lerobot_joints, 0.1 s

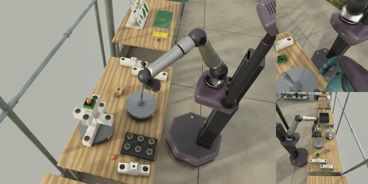R joints -32 39 20 78 -23 96 -157, 434 265 384, 35 -13 -93, -74 -64 -20, 37, tips 15 22 124, 24 74 125, 6 74 125, -10 40 65, -21 39 59. Torso joints 707. Base. Camera 183 1060 1359, 24 -58 -78, -91 -41 2
{"j1.pos": -31.8, "j2.pos": 38.6, "j3.pos": 20.4, "j4.pos": 77.7, "j5.pos": -22.8, "j6.pos": 95.7, "j7.pos": -157.4, "grip.pos": 39, "thumb_x.pos": 15.3, "thumb_y.pos": 22.0, "thumb_z.pos": 123.9, "index_x.pos": 23.8, "index_y.pos": 73.9, "index_z.pos": 125.2, "middle_x.pos": 6.3, "middle_y.pos": 74.2, "middle_z.pos": 125.2, "ring_x.pos": -9.9, "ring_y.pos": 40.1, "ring_z.pos": 65.4, "little_x.pos": -21.3, "little_y.pos": 38.9, "little_z.pos": 59.0, "t1.pos": 707.2, "forward.pos": 0.0, "left.pos": 0.0, "turn_left.pos": 0.0}

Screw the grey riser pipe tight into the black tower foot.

{"j1.pos": -20.4, "j2.pos": 37.0, "j3.pos": 21.1, "j4.pos": 71.7, "j5.pos": -12.1, "j6.pos": 96.3, "j7.pos": -161.7, "grip.pos": 34, "thumb_x.pos": 15.2, "thumb_y.pos": 24.7, "thumb_z.pos": 124.0, "index_x.pos": 23.8, "index_y.pos": 72.4, "index_z.pos": 125.1, "middle_x.pos": 6.3, "middle_y.pos": 71.8, "middle_z.pos": 124.6, "ring_x.pos": -9.8, "ring_y.pos": 40.5, "ring_z.pos": 65.3, "little_x.pos": -21.2, "little_y.pos": 39.5, "little_z.pos": 58.9, "t1.pos": 707.2, "forward.pos": -0.2, "left.pos": -0.1, "turn_left.pos": 0.0}
